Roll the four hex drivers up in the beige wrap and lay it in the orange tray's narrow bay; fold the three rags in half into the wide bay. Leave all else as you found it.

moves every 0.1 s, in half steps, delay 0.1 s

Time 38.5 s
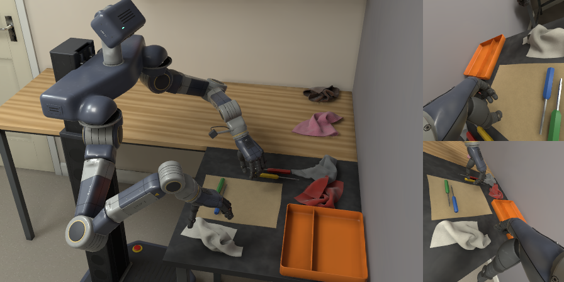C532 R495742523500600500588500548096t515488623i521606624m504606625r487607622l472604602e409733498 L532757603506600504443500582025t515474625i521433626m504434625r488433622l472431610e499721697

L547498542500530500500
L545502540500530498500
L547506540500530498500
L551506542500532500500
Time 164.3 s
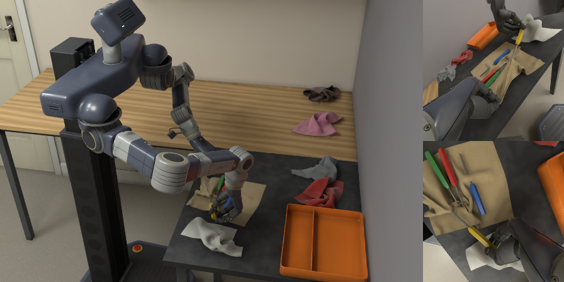C532 R500766557427567486566574512010t520534625i520560627m503558626r487549622l473552610e470686506 L488773627495600492416500555000t516453623i525447627m504453625r487453622l473451609e464715724

hold
hold
Rt498541478
hold
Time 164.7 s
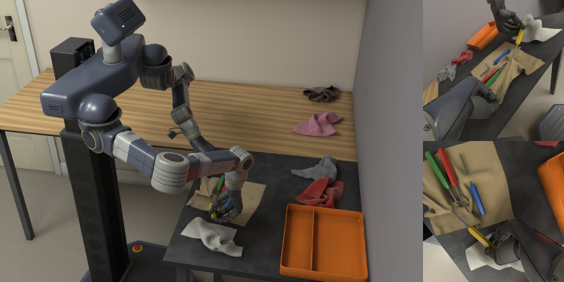C532 R500766557427567486566574513010t520534625i520560627m503558626r487549622l473552610e470686506 L488773627495600492416500555000t516453623i525447627m504453625r487453622l473451609e464715724

hold
hold
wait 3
Rt497541478m502485492
hold
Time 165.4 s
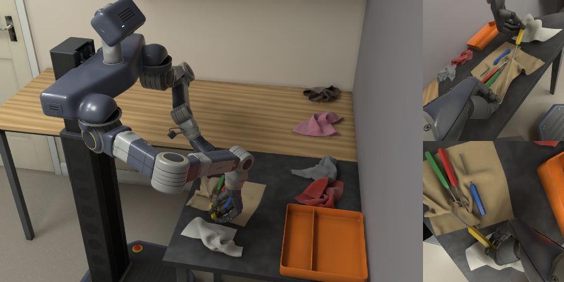C532 R500766557427567486566574512010t520534625i520560627m503558626r487549622l473552610e470686506 L488773627495600492416500555000t516453623i525447627m504453625r487453622l473451609e464715724

hold
hold
Rm501486493
hold
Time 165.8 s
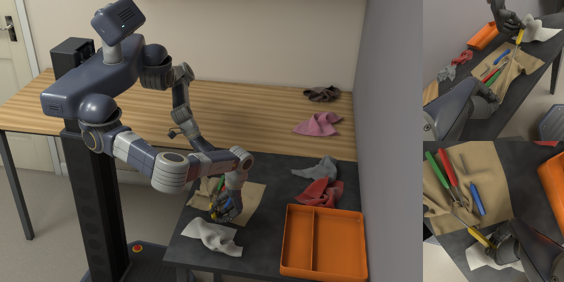C532 R500766557427567486566574512010t520534625i520560627m504559626r487549622l473552610e470686506 L488773627495600492416500555000t516453623i525447627m504453625r487453622l473451609e464715724

hold
hold
Rm499487494
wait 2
Rt497540479i500469485m500485493
hold
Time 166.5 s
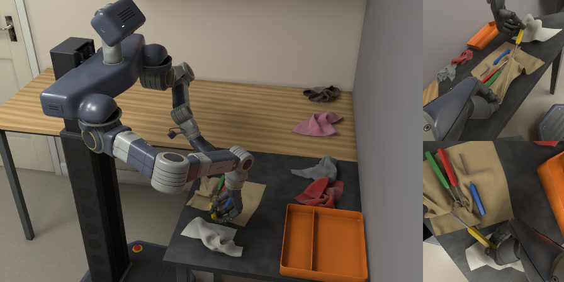C532 R500766557427567486566574512010t519534625i520560627m505559626r487549622l473552610e470686506 L488773627495600492416500555000t516453623i525447627m504453625r487453622l473451609e464715724

hold
hold
hold
hold
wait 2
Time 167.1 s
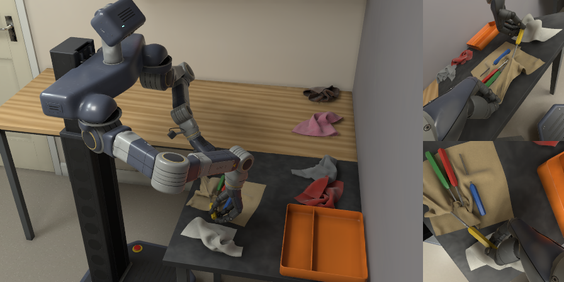C532 R500766557427567486566574512010t519534625i519560627m504559626r487549622l473552610e470686506 L488773627495600492416500555000t516453623i525447627m504453625r487453622l473451609e464715724

hold
hold
hold
hold
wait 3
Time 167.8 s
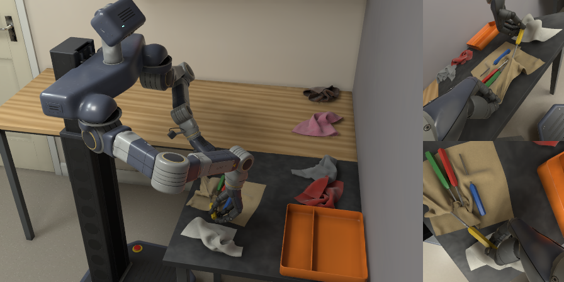C532 R500766557427567486566574512010t519534625i519560627m504559626r487549622l473552610e470686506 L488773627495600492416500555000t516453623i525447627m504453625r487453622l473451609e464715724

Rt496540479i501470486
hold
hold
hold
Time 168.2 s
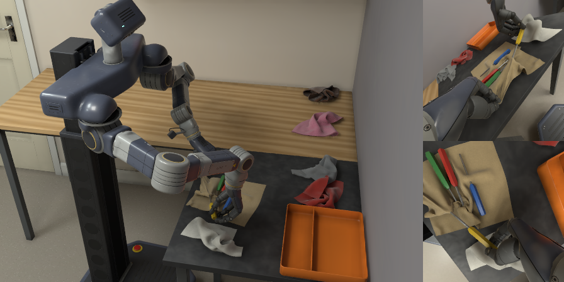C532 R500766557427567486566574512010t519534625i519560627m504559626r487549622l473552610e470686506 L488773627495600492416500555000t516453623i525447627m504453625r487453622l473451609e464715724

hold
hold
hold
R496498504501500488500
R493498515502500476500
